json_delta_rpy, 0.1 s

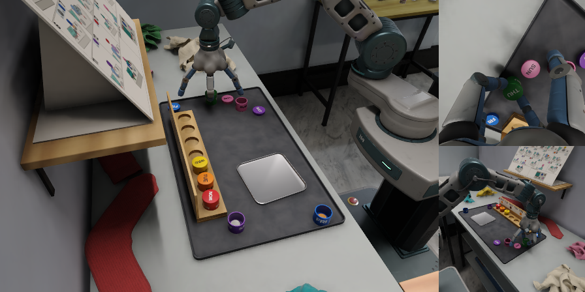R 524 -347 45, 1 0 -100, 26 97 0, 32, tips 0 -24 155, 98 0 155, 0 27 156, -97 0 156. Base. Camera 746 526 650, -20 -70 -69, -96 28 -1

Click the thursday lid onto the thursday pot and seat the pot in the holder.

{"arm": {"position": {"x": 0.0, "y": -0.1, "z": 0.7}, "grip": 0.11}}
